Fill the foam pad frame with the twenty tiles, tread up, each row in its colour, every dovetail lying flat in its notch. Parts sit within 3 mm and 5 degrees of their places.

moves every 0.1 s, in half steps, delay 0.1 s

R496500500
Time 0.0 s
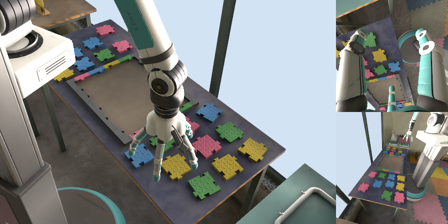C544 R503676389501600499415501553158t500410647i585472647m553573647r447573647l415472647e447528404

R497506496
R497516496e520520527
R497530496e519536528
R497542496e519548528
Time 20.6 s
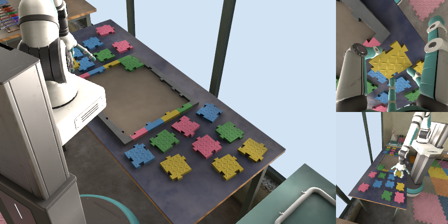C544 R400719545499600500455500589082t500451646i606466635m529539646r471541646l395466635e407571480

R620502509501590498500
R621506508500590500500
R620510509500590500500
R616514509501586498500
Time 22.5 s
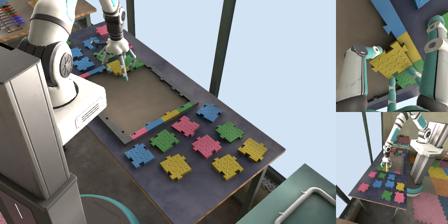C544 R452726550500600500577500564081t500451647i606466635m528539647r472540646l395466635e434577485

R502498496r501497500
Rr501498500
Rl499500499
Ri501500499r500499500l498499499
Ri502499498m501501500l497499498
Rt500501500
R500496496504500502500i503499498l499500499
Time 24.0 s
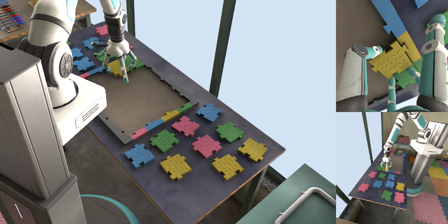C544 R452727549498600504578499563081t500451647i608465634m528539647r471539646l390464631e435576484

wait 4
Rt500501500i502499498
R500500500t500499500i501500500
Rm500501500r500501500
R499500497t500499500m501501500r499501500
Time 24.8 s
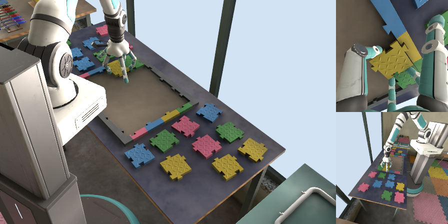C544 R452727550498600504578498563082t500450647i607466635m528539647r471539646l390464631e435577485

Rt500499500i500500501m501502500r499502500
R499498497t500498500i498500502m502502500
R499492497t500495500i499500501m503504500r497504500
R500486496t500499500i502499498m501501500r499501500l499500499
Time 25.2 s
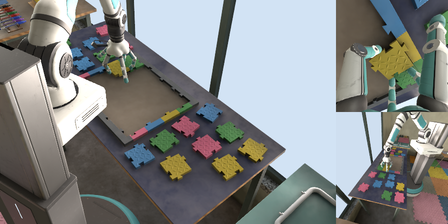C544 R452727550498600504578499563086t500448647i607466635m530541646r470541646l390464631e435577485

R502478492500502500500t500497500i504499497m502503500r497504500
R507472483500506500500t500497499i504498496m503504500r497504500l498499499
R519470460502516501500i504498496
R532476433500526500500t500498500i503499497
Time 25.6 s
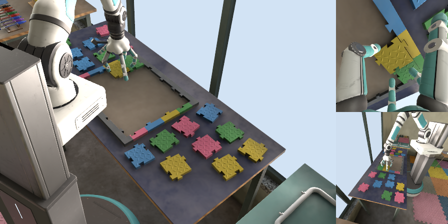C544 R453722547498600504580499560095t500444647i610464632m532545647r467545646l388464630e435573482

R548486405499538502500
R556494389499546502500
R560498378499550502500i501500499l499500500
R561500376497550501500
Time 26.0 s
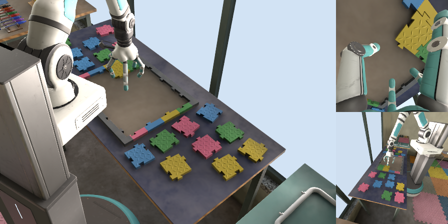C544 R462719530499600505592499539098t500443647i612464630m533546646r467546646l388463630e440565472

R561500376497550501500
R561500376497550501500
R561500376497550501500
R561502376497550501500
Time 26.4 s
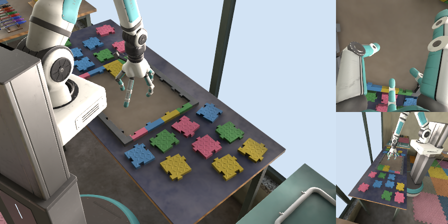C544 R477719501499600504600501497098t500443647i613464629m533546646r467546646l388464630e449560461

R561502376497550501500
R562504374497550501500
R564508375497552501500
R563512377497550501500
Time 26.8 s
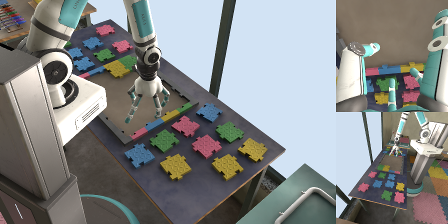C544 R490719474500600502592501460098t500443647i613464629m533546646r466546646l388464630e458558448

R560516382497548501500
R554520393497544501500
R542520416498532499500
R530518441498518499500
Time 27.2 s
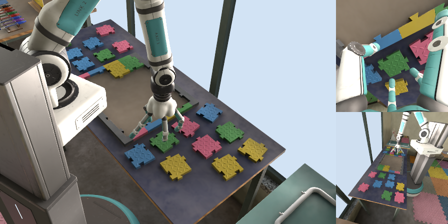C544 R502722451500600500572500431098t500443647i613464629m533546646r466546646l388464630e469560436

R516514468500508500500
R508512486
R502510496
R499508497
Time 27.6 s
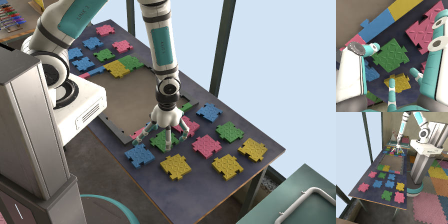C544 R505725445500600500567500426098t500443647i613464629m533546646r466546646l388464630e473563431

hold
hold
hold
R499508497
R498516499
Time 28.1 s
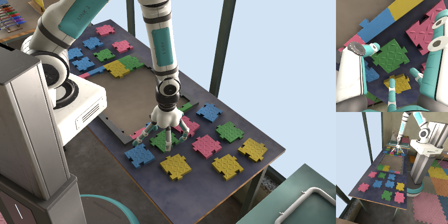C544 R505726445501600499568499426098t500443647i613464629m534546646r466546646l388464630e474563432

R498524499
R498528499t500502500m499499500r501499500
R499522497t500505500m497496500r503496500
R499516497502500501500
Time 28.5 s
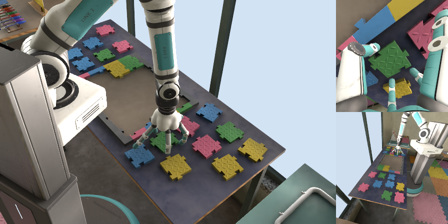C544 R505730446500600499568499426097t500444647i613464629m533546646r467546646l388464630e478567433

Rt500505500m497496500r503496500
Rt500505500m497496500r503496500
Rt500503499i499500501m499498500r501498500l500500499
Ri497501503l501500501
Ri495501504l501500501
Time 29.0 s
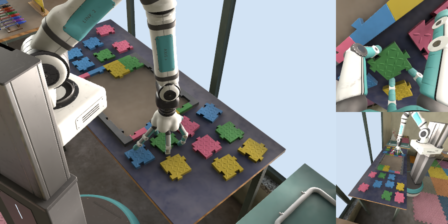C544 R505732446500600499568499426086t500449647i613464629m530542647r470542646l389464631e479568434

R499500497t500503500i495501504m499498500r501498500
R499490497i496501503l501500500
R499480497
R498466499502498501500
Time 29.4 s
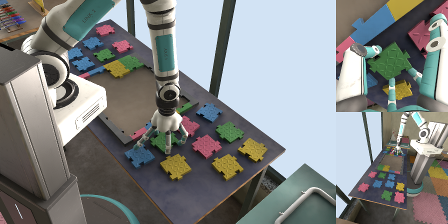C544 R505731446500600499568499426086t500450647i608465633m530542647r470541646l391464632e478567433

R500456504502494501500i499501501m498498500l503501502
R505456523502480501500
R509464546502462501500
R515478572502442501500i499500501r502498500
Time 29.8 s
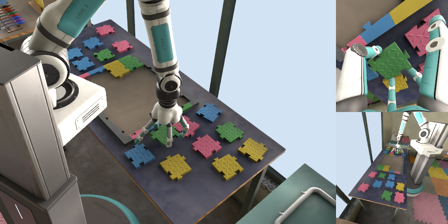C544 R505722448500600499572499431085t500450647i606466635m530541647r470541647l393465634e471561433

R521490591502428501500
R524498602502420501500
R523502604502416501500
R523506604502414501500
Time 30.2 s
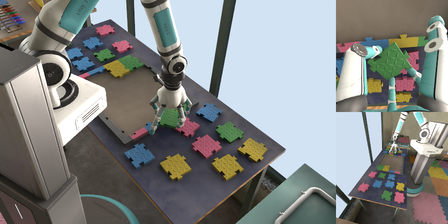C544 R510719467500600499597500475084t500450647i606466635m529541647r471540647l394465635e468562441

R524512602502416501500
R522516597503422499500
R520518589503428499500t500503500m499497500
R515518568502444501500
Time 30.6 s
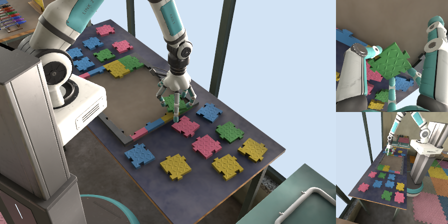C544 R515721490500600500593500536083t500450647i605466635m529541647r471540647l394465635e469568453

R512516545500462500500
R505512523501480498500
R501510507503492499500
R500508500
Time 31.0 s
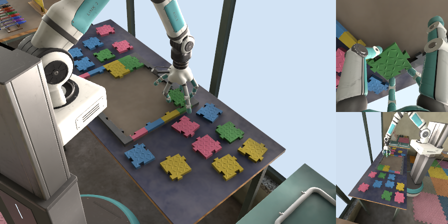C544 R517725501500600499578501563083t500451647i605466635m529540647r471540647l394465635e471573459

R502508496
Rm499498499
Ri501500499l499500500
Rt500501500m499499500
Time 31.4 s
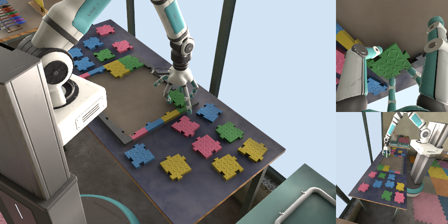C544 R518726502500600500577500564082t500451647i605466635m529540647r471540647l394465635e471574460

Ri502499498l498500499
Rm499499500
Rt500502500
hold
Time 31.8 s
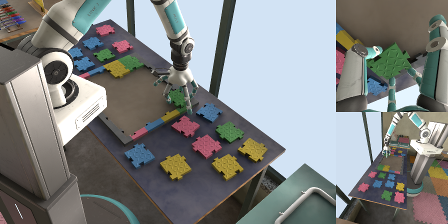C544 R518726502500600500577500564082t500451647i607465634m529540647r471540647l392465634e471574460

Ri501500499
Rl499499499
R496502498i502500499
R494502499501498498500l498499498
R494502499
R496502498i501500499
R499504497501500498500r500499500l499500499
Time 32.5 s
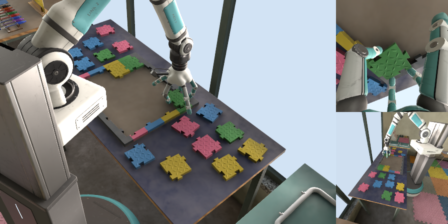C544 R517726502501600500577499564082t500451647i610465632m529540647r471540647l391464632e471574460

R499506497m500499500
R499506497
hold
hold
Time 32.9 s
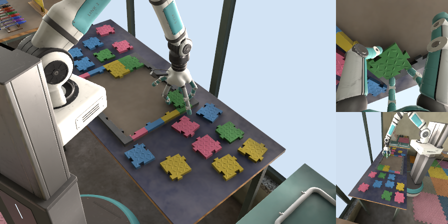C544 R517727502502600500577498564082t500451647i610465631m529540647r471540647l390464632e471575461

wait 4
Rt500501500
Rt500499500m500499500r500499500
Rm500501500r500501500
Rt500499500m501501500r499501500
Rt500499500m501502500r499502500
Rt500498500m502502500
R499494497t500495500m504505500r497504500
R500486496t500498500i501500499m502502500r499501500l499500499
R504476493500502500500t500496500i501499499m502503500r497504500
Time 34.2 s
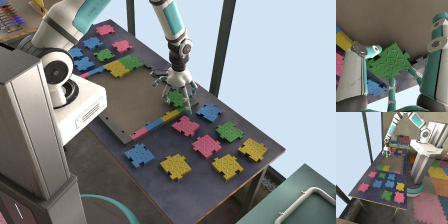C544 R517727502502600500577498564088t500448647i610465631m531543647r470542647l390464631e471574460

R509470487502506501500t500496500i502499499m502503500r497504500l498499498
R527470472502518501500m502502500r498503500
R548476451500528500500t500498499m501501500l498499499
R569486433500540500500
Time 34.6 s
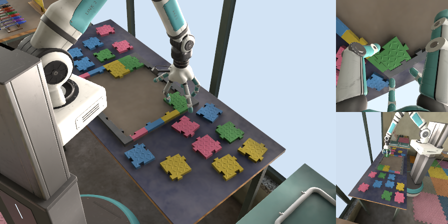C544 R519721499502600501581498559097t500443647i613464629m533546647r467546647l389464630e470571457

R581494419502550501500i502499498
R588500411502554501500
R590500411500554500500i502499498
R590500411499554502500
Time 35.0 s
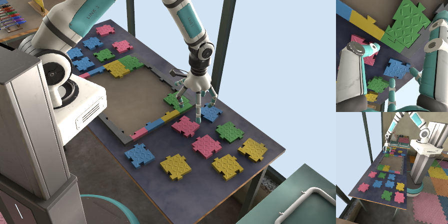C544 R536719483501600501596498528098t500443646i612464630m533546647r467546647l387463629e477572447

R590500411500556500500
R589500410500556500500
R588502411500554500500
R588506411500554500500
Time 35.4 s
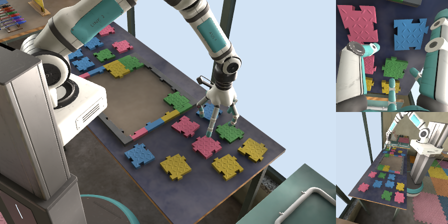C544 R556719464501600500599499487098t500443646i613463629m533546647r467546647l387463629e486578437

R587512413500554500500
R582516417500552500500
R574518424500546500500
R555516441500536500500
